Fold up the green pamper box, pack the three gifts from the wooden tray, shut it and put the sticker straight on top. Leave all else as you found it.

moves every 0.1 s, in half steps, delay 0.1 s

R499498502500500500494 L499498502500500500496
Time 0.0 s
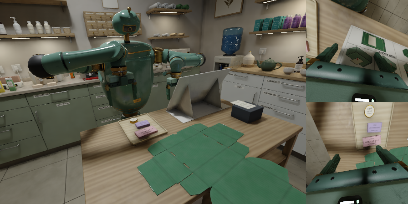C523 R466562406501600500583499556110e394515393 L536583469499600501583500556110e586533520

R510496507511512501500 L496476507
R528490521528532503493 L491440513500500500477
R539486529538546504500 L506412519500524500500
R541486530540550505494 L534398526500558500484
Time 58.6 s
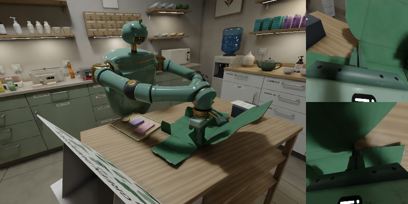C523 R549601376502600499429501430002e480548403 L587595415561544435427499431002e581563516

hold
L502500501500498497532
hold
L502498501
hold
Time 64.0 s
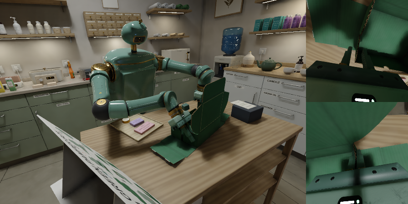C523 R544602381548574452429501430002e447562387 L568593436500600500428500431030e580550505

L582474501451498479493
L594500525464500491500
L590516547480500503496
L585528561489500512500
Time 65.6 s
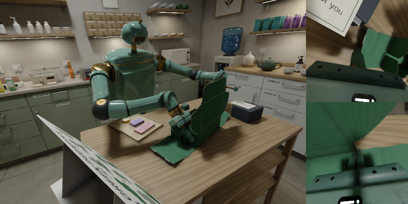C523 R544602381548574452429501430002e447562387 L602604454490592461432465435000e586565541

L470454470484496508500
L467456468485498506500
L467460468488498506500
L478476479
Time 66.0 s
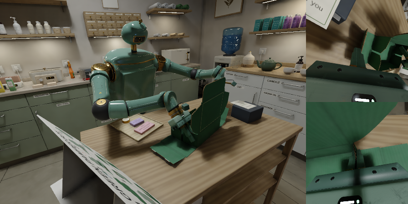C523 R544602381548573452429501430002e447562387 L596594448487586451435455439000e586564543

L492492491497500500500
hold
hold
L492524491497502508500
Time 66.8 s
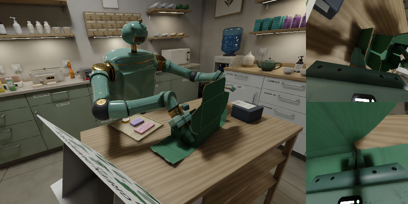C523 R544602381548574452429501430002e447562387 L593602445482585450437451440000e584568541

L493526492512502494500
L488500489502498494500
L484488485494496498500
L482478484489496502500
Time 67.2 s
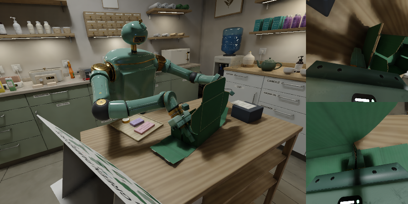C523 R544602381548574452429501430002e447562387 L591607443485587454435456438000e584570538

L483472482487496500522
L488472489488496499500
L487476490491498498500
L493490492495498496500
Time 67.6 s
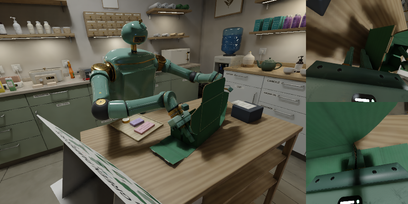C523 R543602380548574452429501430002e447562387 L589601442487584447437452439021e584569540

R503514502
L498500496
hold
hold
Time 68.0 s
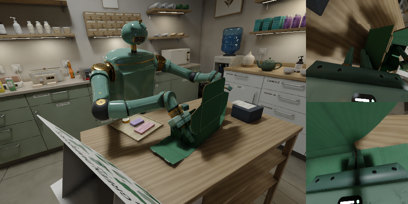C523 R543602380548574452429501430002e447562387 L589600441487584446437452439021e584569540

L500478497496498495539
L499454494496496492500
L483450480499496492500
L461462461503500492540
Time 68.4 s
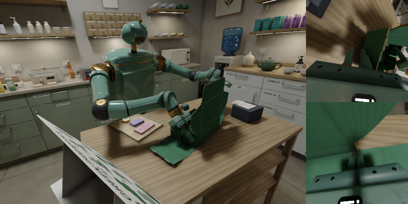C523 R543602380548573452429501430002e447562387 L588594441492583445436453439022e585567540

L445476447505500494540
L442492444504500495540
L452510457501500498524
L464524468500500500519
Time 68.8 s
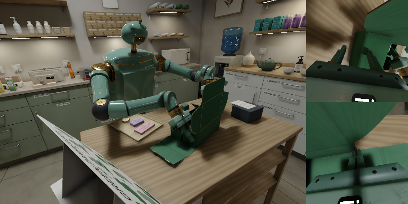C523 R543602380548573452429501430002e447562387 L577590430495585448434458438079e584564528

L474532475
L480534480502500497477
L487538488510500490500
L495540496515502486496
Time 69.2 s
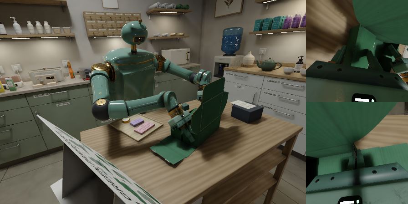C523 R543602380548573452429501430002e447562387 L572596425497586449434460437062e582568523

L500540500519502482500
L503536502522500477491
L506526505522500477500
L508516509521500476486
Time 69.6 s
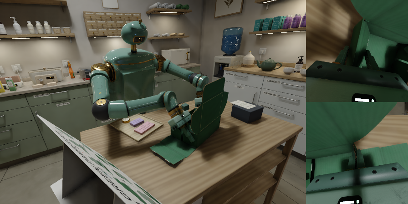C523 R543602380548573452429501430002e447562387 L572604425510592462429480433050e580567516

L510510510520500477500
L511504508516500482480
L511504508510500490500
L513506510505500496490
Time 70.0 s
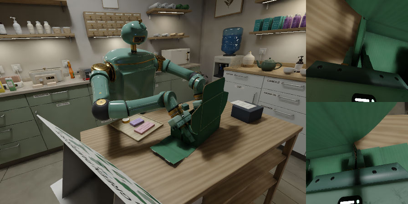C523 R544602381548573452429501430002e447563387 L574605427523594473427498432021e579564510

L510508507504498498490
L508508506502498497500
L506510502494500491497
L507514500486500485500e497526520
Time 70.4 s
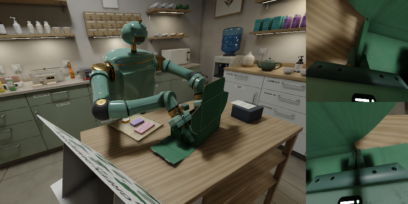C523 R544602381548573452429501430002e447563387 L575605428524593473427499432009e579564511

L504516501483498482500
L503520502485498484500
L504520505494500485500
L505520506502500487504
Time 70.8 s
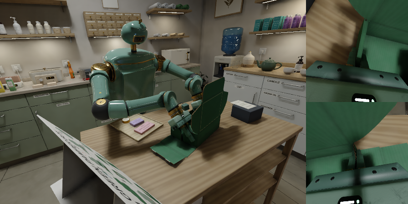C523 R544602381549573453429501429002e447562387 L575605427534587464427500431010e579567514

L507520508504500485500
L505520506504498485500
L504518505501500488500
L504518505500500490500
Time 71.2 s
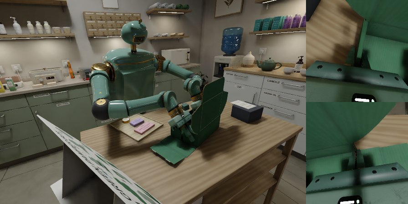C523 R544602381549573453430501429002e447562387 L576606428538587468427507432015e578567512

L505518506500498490500
hold
hold
L500510500495498504507
L497500498491496516500
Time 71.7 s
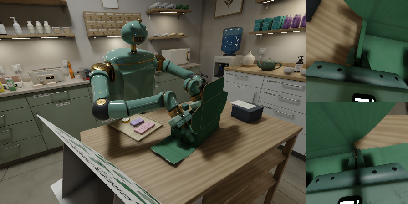C523 R544602381549573453430501429002e447562387 L576606428539587469427508432015e578567512

L497492498496496515500
L497488500503498510500
L496490502
hold
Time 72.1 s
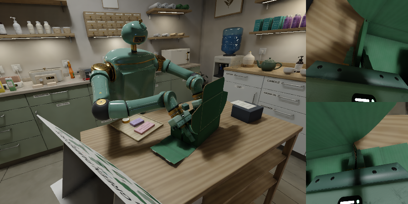C523 R544602381549573453430501429002e447562387 L575604428529591469428500431022e579566513

hold
L501502498500500500478
hold
L500500500
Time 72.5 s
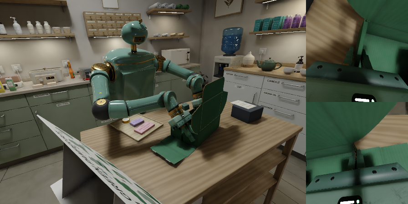C523 R544602381549573453430501429002e447562387 L575604428529591469428500431017e579565513

hold
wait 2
R499510494
R499506494496502499524
hold
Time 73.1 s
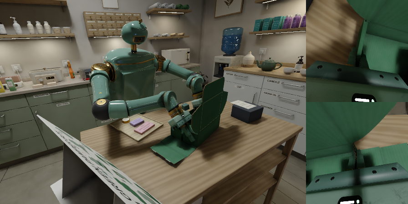C523 R544602381548574453429501429007e447562387 L575604428529591469428499431009e579566513

hold
hold
R499502502
R486480515
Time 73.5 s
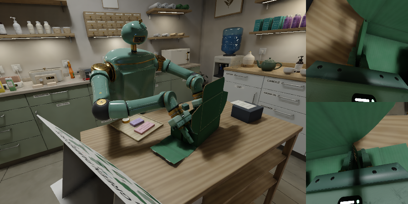C523 R544602381548573452429500430026e447562387 L575604428529591469428499431009e579565513

R472452527
R470436530497502498500 L499500502501500498500
R470438527502502501495
R468458509519500514500
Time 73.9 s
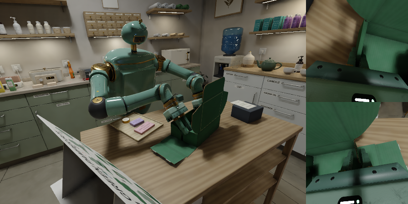C523 R538592386549572451429500430026e445560386 L575604428529591469428500431009e579565513

R466482489538500529495
R464494481549500534500
R461496479549500531495
R450504460538498516500
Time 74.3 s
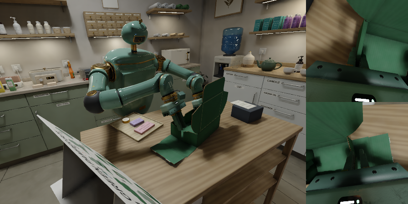C523 R531588384532591475429506430011e443552383 L575604428529591469427500431009e579565513

R435516439523498502497
R425526427516500495500
R428530426515500494494
R429534427514500495500
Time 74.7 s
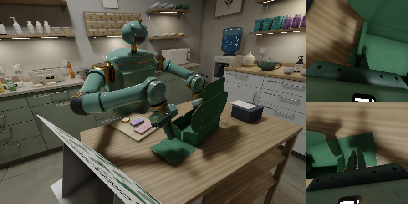C523 R517592371531595492429517431000e430552381 L575604428529591469427500431009e579565513

R435542434515498496500
R457566458518496503500
R482586484517496510500
R506560505510496510500
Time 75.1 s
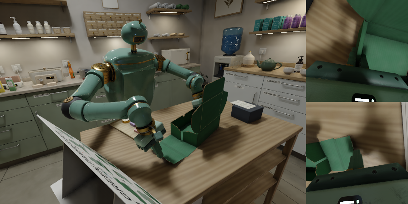C523 R506604359531595505431526433000e420557382 L575604428529591469427500431009e579565513

R518520519
R518492519502502494500
R514480515502504487500
R514466515503504480500
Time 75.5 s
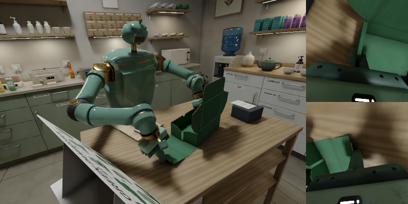C523 R508608362531595509431528433000e424560383 L575604428529591469427500431009e579565513

R520458520504504475500
R525456526504504478500
R530456530505502484500
R532456534505502486500
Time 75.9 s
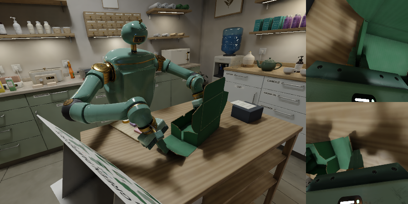C523 R512600366545589509434540437000e419559383 L575604428529591469427500431009e579565513

R532460531506502489500
R520476520503500492500
hold
hold
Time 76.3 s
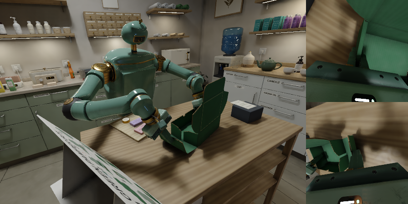C523 R517593370551585511436546438000e420558383 L575604428529591469427500431009e579565513

R500500503
R502504504503500500500
R507524508507498498500
R510546513508498496500
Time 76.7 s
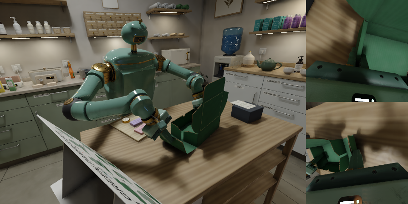C523 R518594371551585512437547439000e420559383 L575604428529591469427500431009e579565513

R507562508506496502500
R500566503500496510500
R502550504495496514500
R505526506493498512500
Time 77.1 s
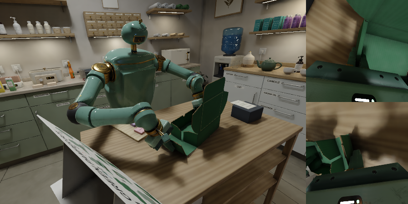C523 R519607372548586516436546438000e422564385 L575604428529591469427500431009e579565513

R512502511496500502500
R515488516498504493500
R515476516501504488500
R514470515501504488522
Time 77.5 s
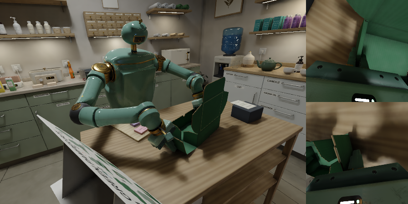C523 R521606374548587513436545438000e425565385 L575604428529591469427500431009e579565513

R510472513497504490500
R508476513496502492500
R506488509
R504498505498500496500
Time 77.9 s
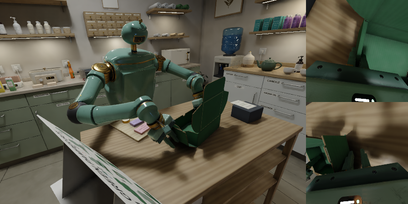C523 R522601375553584511437548439021e422564384 L575604429530590469427500432009e579565514

hold
hold
R502478501494502498539
R505454504490504497500
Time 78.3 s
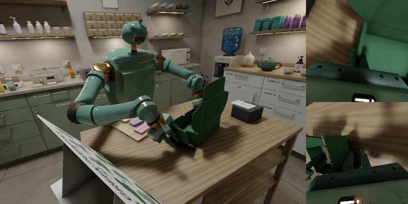C523 R522600376553584511437548439022e422563384 L575604429529590469427500432009e579565514

R522452521488502499500e516476492
R540462537492500501516e540478493
R553476549495500504500
R557490555496500502510
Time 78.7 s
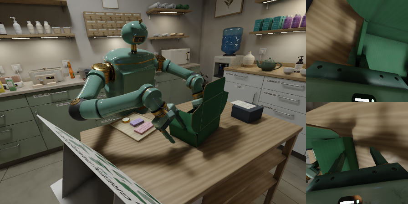C523 R528591381553585504435544437076e426559383 L575604428529591469427500431009e579566513

R547508547
R534524535499500502496
R524532525
R518534519498500503481
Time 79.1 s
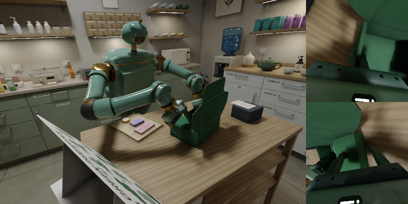C523 R538594390552586503435542437081e437560384 L575604428529591469427500431009e579565513

R510536513491500508500
R504538505485500514496
R500538500480500520500
R495534496478500523491
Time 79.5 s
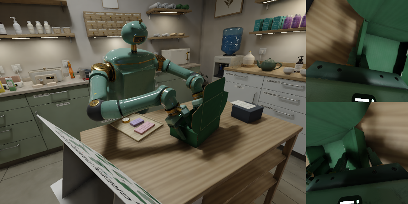C523 R540602392545589496432532434058e442562386 L575604428529591469427500431009e579565513

R492524494478500523500
R490516493478500523486
R490508490480500520500
R490504490484500518480
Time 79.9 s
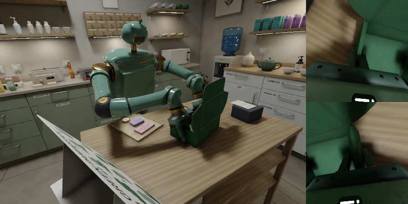C523 R538607391529594481429508430036e450560387 L575604428529591469427500431009e579565513

R490502490490500510500
R490506493496500505490
R492508494498500503490
R494508495496500502500
